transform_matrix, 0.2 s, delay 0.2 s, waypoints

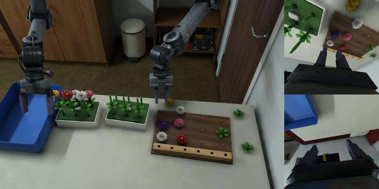R 450 -219 1041, 57 0 -82, 0 100 0, 94. L 277 252 946, 34 5 -94, -14 99 0, 31. Base. Camera 964 294 1787, -64 -12 -76, -12 99 -5
right matrix: -0.820 -0.004 0.572 0.450 -0.005 1.000 -0.001 -0.219 -0.572 -0.003 -0.820 1.041; gripper: 0.094
left matrix: -0.931 -0.144 0.336 0.277 -0.137 0.990 0.045 0.252 -0.339 -0.004 -0.941 0.946; gripper: 0.031
base: 0.000 0.000 0.000

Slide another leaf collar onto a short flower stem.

right matrix: -0.820 -0.003 0.572 0.450 -0.005 1.000 -0.001 -0.219 -0.572 -0.004 -0.820 1.041
left matrix: -0.912 -0.237 0.334 0.295 -0.222 0.972 0.084 0.347 -0.345 0.002 -0.939 0.917; gripper: 0.034
